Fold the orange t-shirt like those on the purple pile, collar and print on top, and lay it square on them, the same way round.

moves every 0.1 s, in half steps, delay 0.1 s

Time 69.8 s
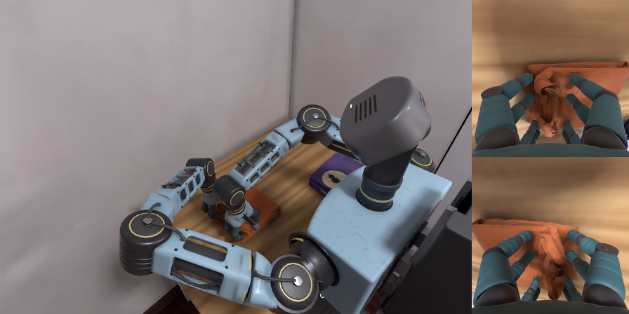C539 R491674373512598516427520435055t518464631i519535631m481536631r481464631e546599405 L472674394517598510573481566055t519536631i519465631m481464631r481536631e449600316

R496500492492500509500i500499500 L494500494492500509500
R496500492492500509500r500501500 L494500494492500509500r500499500
R494500494492500509500 L494498494493500510500
R496500492493498510500 L494498491492500509500
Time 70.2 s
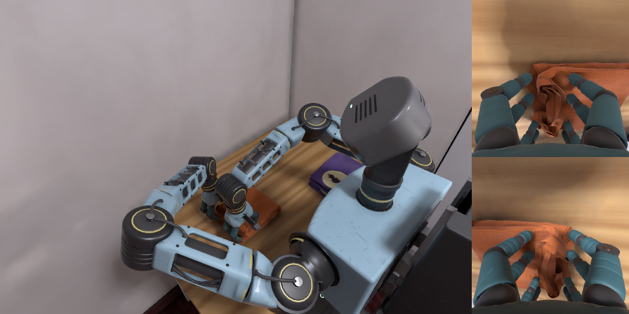C539 R489674372507599512426513434053t518466631i519535631m481534631r481465631e547599407 L470674392512599505574488567053t519534631i519466631m481466631r481535631e449599318

R496500492493498510500 L494500491492500509500
R496500492493500507500 L494500494493500507500
R494500494493500507500 L494500494494500508500
R494500494493500507500 L496500495494500508500
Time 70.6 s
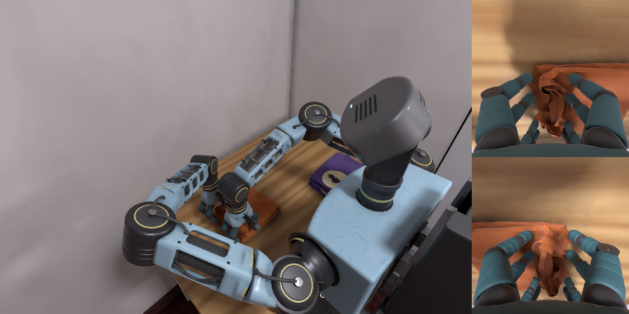C539 R488675371502600508426506433052t518466631i519534631m481534631r481466631e548599409 L469675391507600501574494567053t519534631i519466631m481466631r481534631e450598319

R496500495494500508500 L497500493494500508500
hold
hold
hold
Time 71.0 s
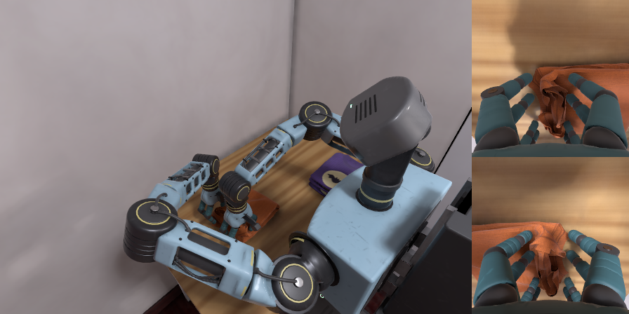C539 R487675370498600505426502433052t518466631i519534631m481534631r481466631e548600410 L468675390503600498574499567053t519534631i519466631m481466631r481534631e451597320

hold
R501496496496500502500 L499496497498500503500
R499494494495500504500 L498494496495500504500
R497494493494500506500 L494494494494500506500
R494494494494500506500 L494494494494500506500
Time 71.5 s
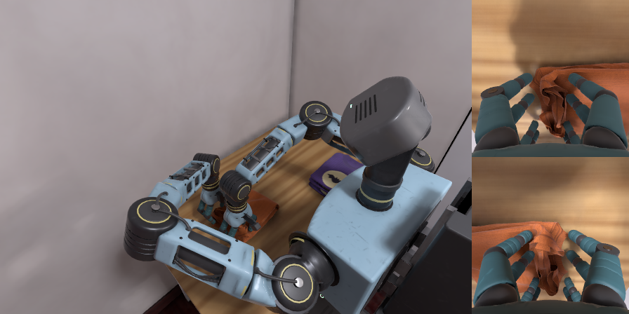C539 R487674369496600502426499433052t518466631i519534631m481534631r481466631e549600411 L467674390502600496574501567053t519534631i519466631m481466631r481534631e451596320

R493496493493500507500 L494496491493500507500
R491496492493500507500 L494496491493500507500
R492498490496500507500 L492498490
R492498490497500505500 L492498490497500505500
